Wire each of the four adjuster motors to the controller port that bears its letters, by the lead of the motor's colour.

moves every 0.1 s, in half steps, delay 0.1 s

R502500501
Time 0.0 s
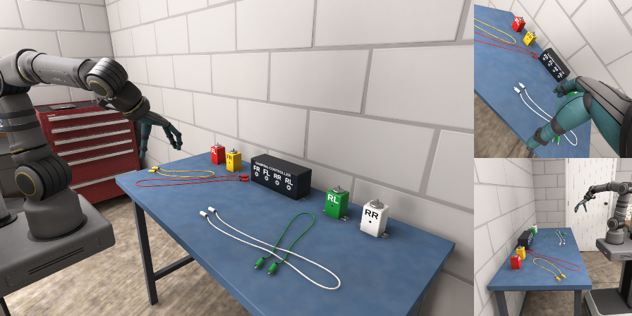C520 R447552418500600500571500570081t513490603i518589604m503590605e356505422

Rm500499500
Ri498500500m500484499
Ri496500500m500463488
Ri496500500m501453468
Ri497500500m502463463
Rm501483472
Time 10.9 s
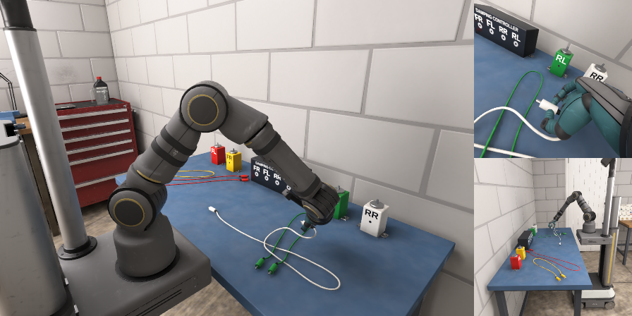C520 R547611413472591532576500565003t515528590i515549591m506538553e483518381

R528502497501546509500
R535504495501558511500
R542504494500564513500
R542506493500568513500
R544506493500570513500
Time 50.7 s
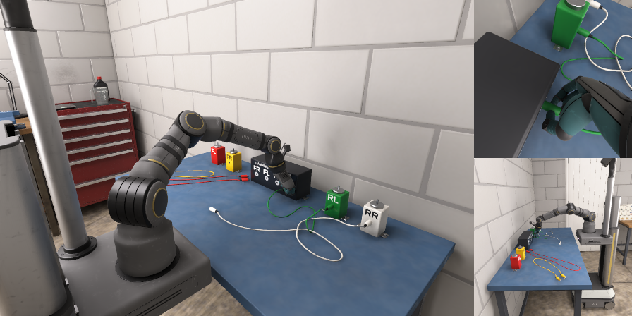C520 R544619488504581559550549429002t513528590i515547591m506537553e462544440

Ri503487493
Rt502513494
Rt502512494
Rt501509496i502490495
R500500500t501503499i501496499
Rt500499500i500501500
R499500502t500499500
R500498500t500498499i500502499
R501494496t500498500i500502500
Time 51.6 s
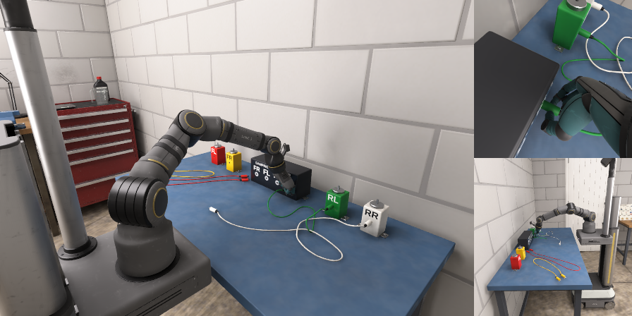C520 R543619488504581559551549430005t513526590i515549592m506537553e462544440

R499488489t500494500i499507499m500500501
R490478478t500496500i498508499m500499505
R480472464t501499501i499505500m500500505
R460468449m500500505
R442470437m500500505
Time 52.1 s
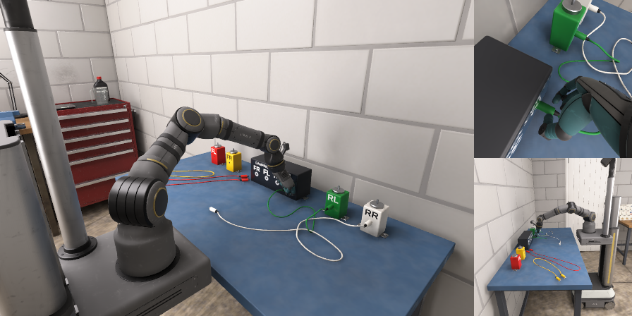C520 R542616485504581559551549430013t514521590i514557591m506537557e458538438

R429474433
R425480432m500500503
R434486443
R451490457
R471494474
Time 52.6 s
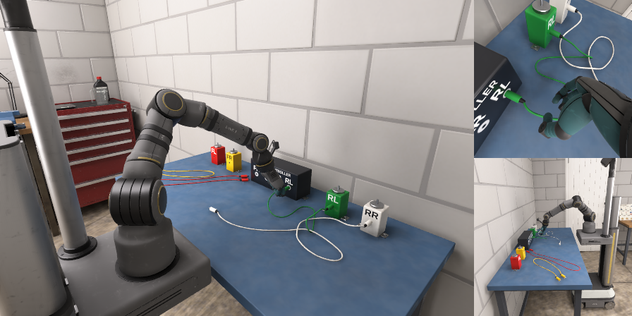C520 R529612473504580560551549430012t514522591i514557592m506537562e447526432

R486496485
hold
hold
hold
hold
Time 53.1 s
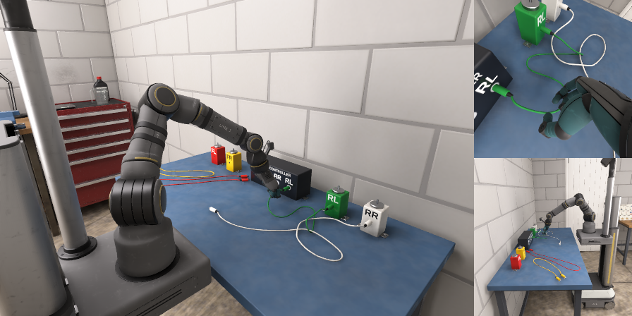C520 R526611470504581559551549430012t514522591i514557592m506537562e446525430

B500503500
B500511500
B500523500
B500535500
B500545500
B500554500
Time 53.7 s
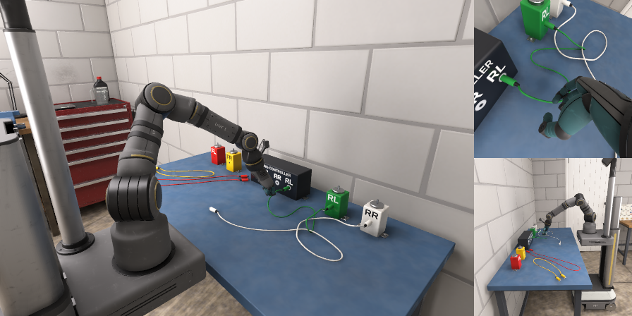C520 R519611479503581559551550430012t514522591i514557592m506537562e437525440

B500561500
B501566500
B501568500
B500567500
B500564500
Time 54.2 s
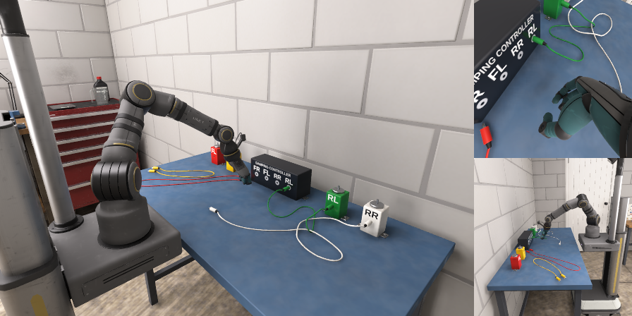C520 R498611504504581559551549430012t514522591i514557592m506537562e416525466

B500559500
B500553500
B500544500
B500533500
B500520500
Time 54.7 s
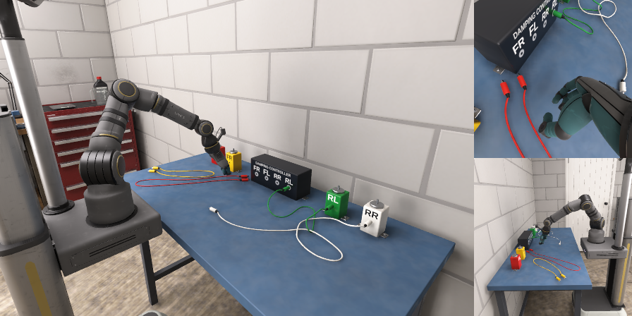C520 R480611526504581559551549430012t514522591i514557592m506537562e399525486

B500509500
hold
hold
hold
hold
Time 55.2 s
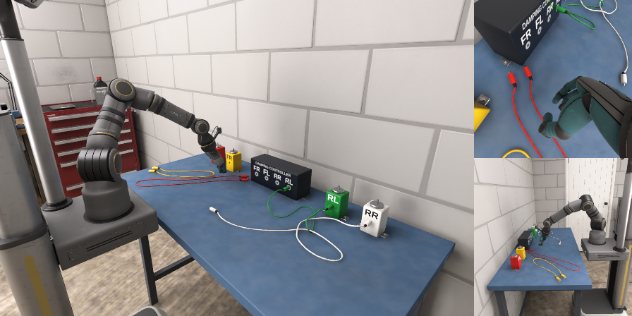C520 R478611528504581559551549430012t514522591i514557592m506537562e398525488

R502500488501492498500
R502500473500484494500
R501500450501468490500
R501502431501452484500
R500502414500440479500
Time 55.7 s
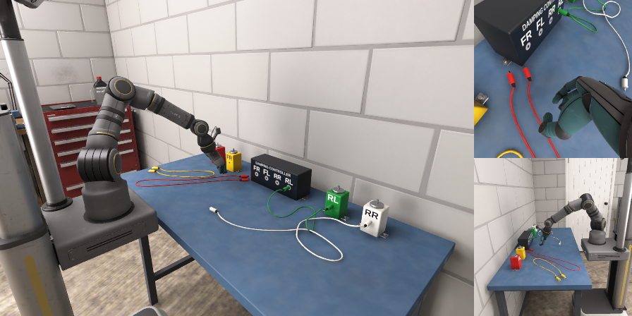C520 R478611524500580560559548435012t514522591i514557592m506537562e400520483

R499502405501434477500
R500502410501436477500
R499500418500440479500
R501498425500444479500
R500496429498448480500e536480400
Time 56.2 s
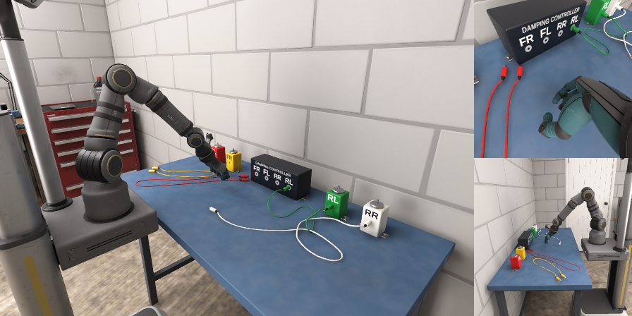C520 R477612508487580558586539466012t514522591i514557592m506537562e410510461

R501494431498452480500e526486414
R501496431500452481500
R503498425500446479500
R504498415501438477500
R503498406500430473500
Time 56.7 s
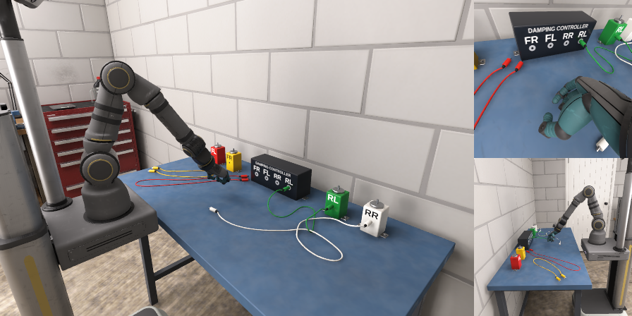C520 R477612494479583552596527496012t514522591i514557592m506537562e414508447

R502500402500428473500
R500500401500426473500
R498502401502426475500
R498502401502428475500
R498506403501430477500
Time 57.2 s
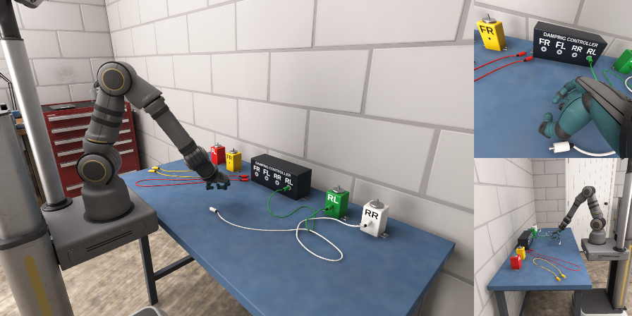C520 R477612475471587540590510541012t514522591i514557592m506537562e419509441

R498518415500440479500
R497532432499450483500
R498542455499468489500
R500542475500480494500
R501530490
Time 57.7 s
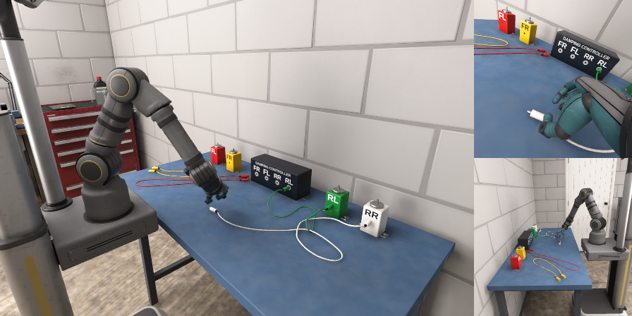C520 R476617461470590530572500570012t514522591i514557592m506537562e428514437

R501518496
hold
hold
hold
hold
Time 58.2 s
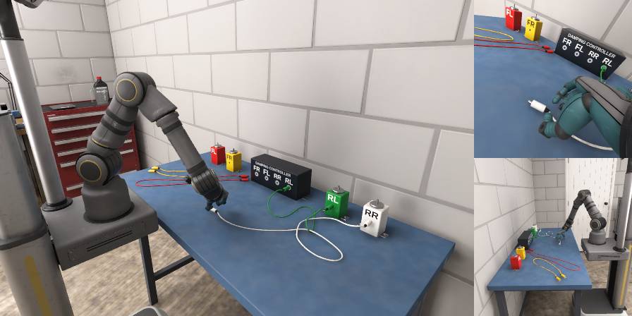C520 R476620460470591530570500572012t514522591i514557592m506537562e430515437

hold
hold
R499500502
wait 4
R501506511500498500500e504502495
R500512521500496500500
R498524531500492500500
R497532535500492500500
R497536528500492500500
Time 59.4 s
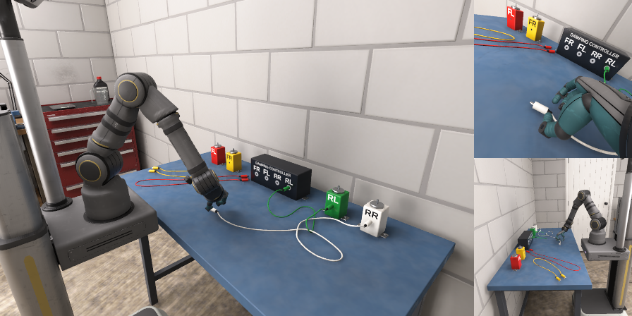C520 R476622463469591529568500573012t514522591i514557592m506537562e432516437

R496536518
R497528510
R499520504
R499512502
hold
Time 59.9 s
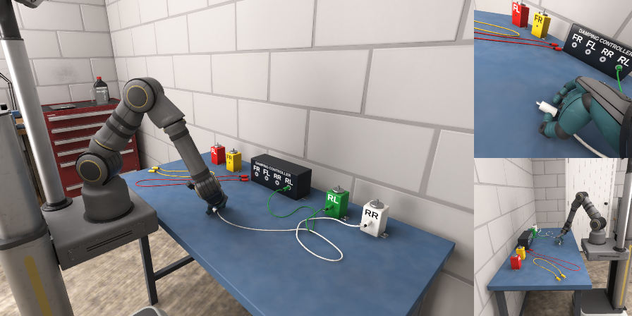C520 R475628466468591528566500575012t514522591i514557592m506537562e436519437

hold
hold
Rt500502500i500497500
R503500499t501504500i501495500
Ri501495500
R503500497i501495500
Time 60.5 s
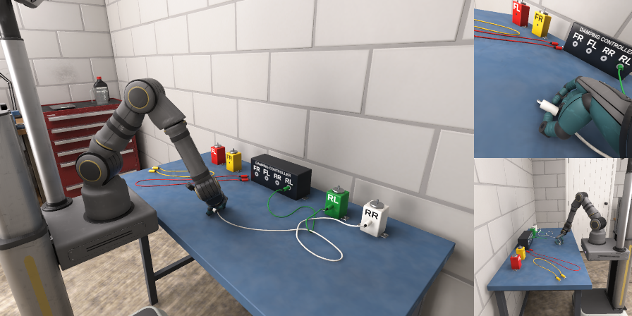C520 R475628466468591528566500575008t514525591i515554592m506537562e436520437

Rt500502500i500495500
R503498497i501495500
Rt500499499i500499499
R503500499t500502497i501497497m500500499
R502500501t501506496i501495496m500500497
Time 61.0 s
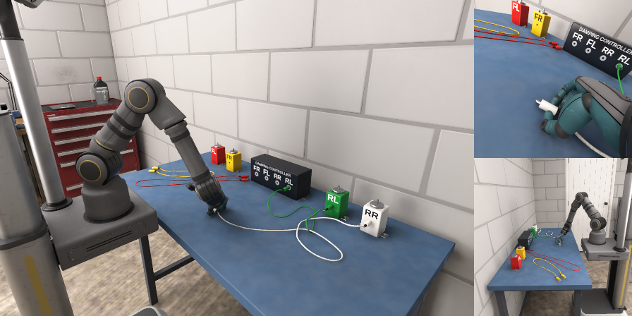C520 R475628465468591528566500575005t515525591i515549592m506537562e436520436

Rt501507497i501494497
Rt501507498i501493498m500500497
Rm500500497
R500498500t501507497
R500490500t501508497i501493497m500500497
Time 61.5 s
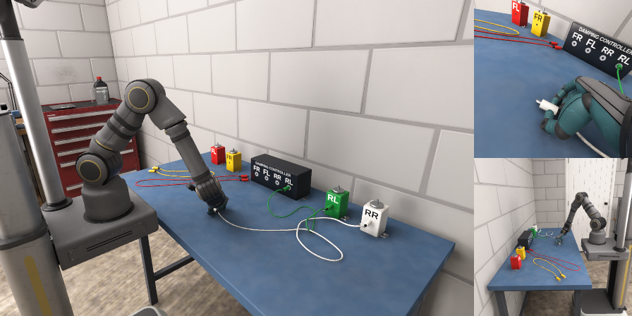C520 R476628466468591528566500575003t515527590i516548591m506537558e436520436

R500476500
R502452501500502500500
R506434502499506502500i501493496m500500498
R513428506499516504500
R522436509500528506500
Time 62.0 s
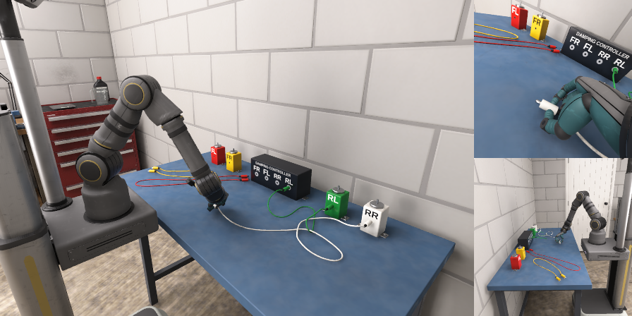C520 R476621466468591528567500574003t515527590i515548592m506537555e430515438

R535454515499544508500m500501498
R546474519501556511500
R553488523500566513500
R555496524500570513500
R555500524500572513500
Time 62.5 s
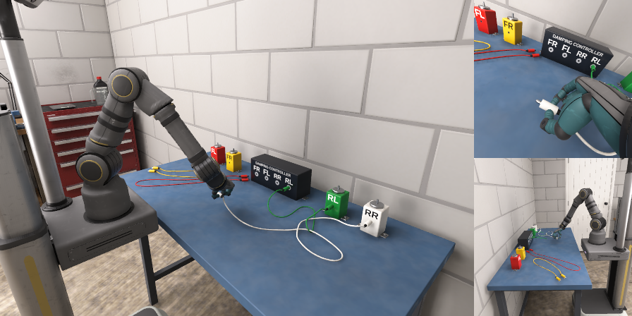C520 R483614469473589537587505550004t515527590i515548591m506538552e425512440

R555500524500572513500
R555500524500572513500
R557500525500572513500
R557500525500574513500
R555502524498572512500
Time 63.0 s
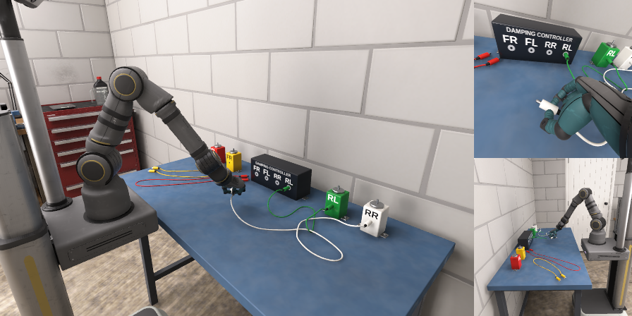C520 R494614474486587547599514505004t515527590i515548591m506538552e425512444

R553502525498570512500
R549500524499566510500
R549500524501564511500
R551498525501564509500
R553496525499564510500e475552656
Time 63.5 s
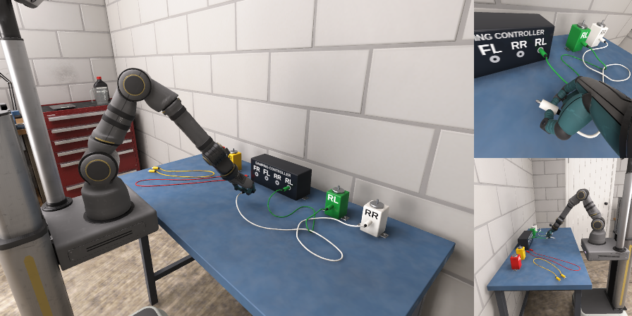C520 R504615478500586550590523462004t515527590i515548591m506538552e425515459

R557492527499564510500e472572659
R561494532498562508500e478590646
R566498542498552506500
R570506550497538503500
R572514557499524502500
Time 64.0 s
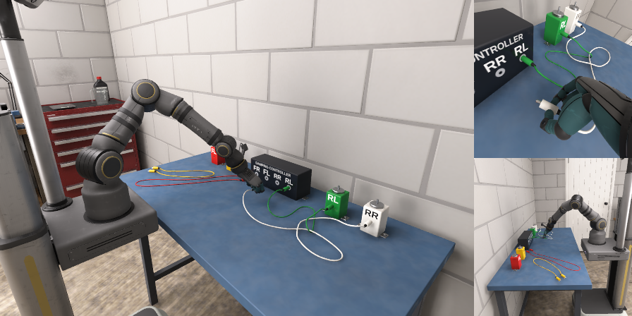C520 R516615484513587547567527431004t515527590i515548591m506538552e423531484

R566520555
R555520545
R540516532
R524510518
hold
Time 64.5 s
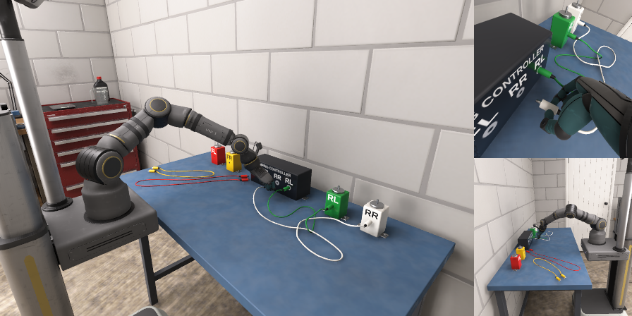C520 R527619493516587546561528426004t515527590i515548591m506538552e429542489

hold
hold
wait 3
R499498497
hold
hold
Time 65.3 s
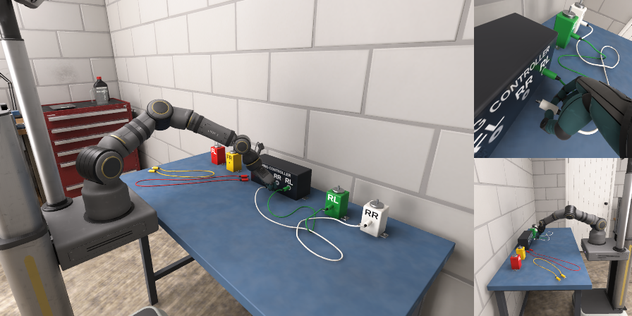C520 R528619494516587546561528426004t515527590i515548591m506538552e429543489

hold
R509502505498504499500
R515504511497506501500
R522504516497508501500
R524502518
R520500515
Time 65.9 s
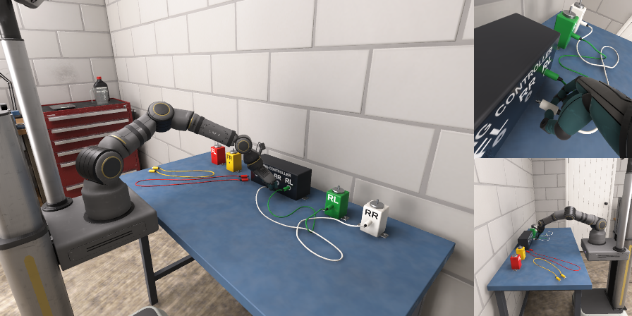C520 R530619495517588545559527424004t515527590i515548591m506538552e431547490

R515500513
R511500510
R508500507
hold
hold
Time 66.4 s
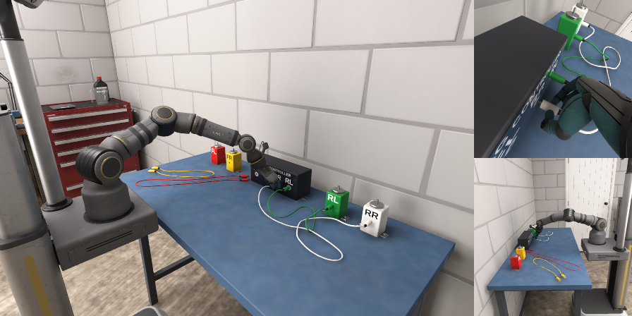C520 R532620497518588544558527423003t514527590i515548591m506538552e432549489

hold
hold
R504500506500502500500t503511496i503489494m500500501
R506500506499504502500t503514494i503486491
R508500509
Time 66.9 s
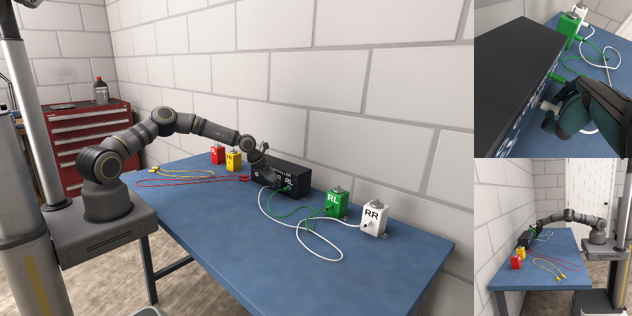C520 R533620497518588544558527423003t513528590i515548591m506538553e432549490

R508500509499504502500t503515493i503486491
R508500509t504515493
R506498508500502500500
hold
hold
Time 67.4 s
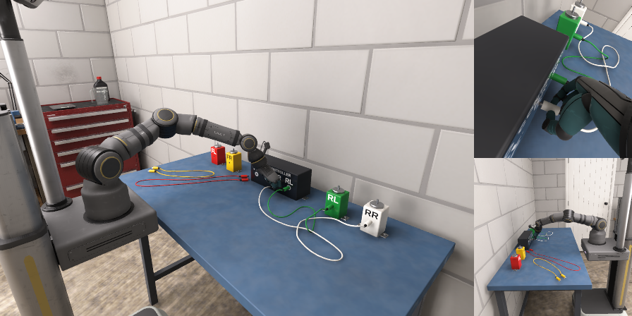C520 R533620498518588543556527421003t512528590i516548591m506538553e433551490

hold
R505498510499508502500t506517491i504484489
R508498515497514503500t507522487i505480485
R511498518497520503500t507523486i505479484
R513500519497520503500m500500499
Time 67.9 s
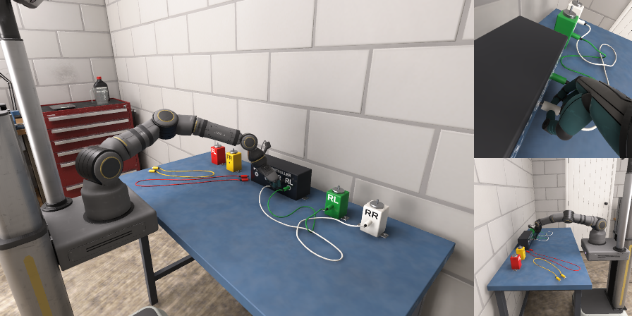C520 R533619498519589541551527418002t512528590i515548591m506538553e433553490

R517498520497518503500
R517500520497514503500t506522486
R512500516
hold
hold
